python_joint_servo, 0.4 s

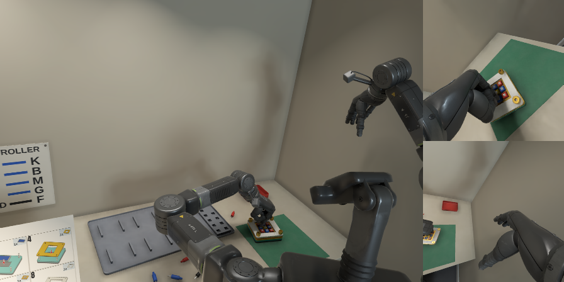R joints 148 8 -78 42 -94 106 -145, 543 -87 1294, 0 0 -100, 100 -1 0, 96, tips 15 -12 123, 21 106 124, 4 106 125, -13 107 122, -28 104 102. L joints 96 48 -81 95 102 -60 -26, 548 140 847, 2 -1 -100, -36 93 -2, 0, tips 21 -43 81, 18 -42 123, 6 -44 74, -10 -41 66, -22 -38 60. Torso joints 163. Base. Camera -459 280 1599, 92 9 -39, 14 -99 10
right.servo_j([2.579, 0.138, -1.356, 0.731, -1.642, 1.851, -2.537])
right.gripper.move(0.096)
right.move_thumb(0.015, -0.012, 0.123)
right.move_index(0.021, 0.106, 0.124)
right.move_middle(0.004, 0.106, 0.125)
right.move_ring(-0.013, 0.107, 0.122)
right.move_little(-0.028, 0.104, 0.102)
left.servo_j([1.673, 0.831, -1.410, 1.655, 1.776, -1.052, -0.446])
left.gripper.move(0.000)
left.move_thumb(0.021, -0.043, 0.081)
left.move_index(0.018, -0.042, 0.123)
left.move_middle(0.006, -0.044, 0.074)
left.move_ring(-0.010, -0.041, 0.066)
left.move_little(-0.022, -0.038, 0.060)
torso.move(0.163)
base.move(0.000, 0.000, 0.000)

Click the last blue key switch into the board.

right.servo_j([2.584, 0.136, -1.355, 0.727, -1.642, 1.854, -2.539])
left.servo_j([1.694, 0.837, -1.399, 1.675, 1.781, -1.094, -0.418])
left.move_thumb(0.021, -0.044, 0.081)
left.move_index(0.017, -0.051, 0.125)
left.move_middle(0.006, -0.043, 0.075)
torso.move(0.161)
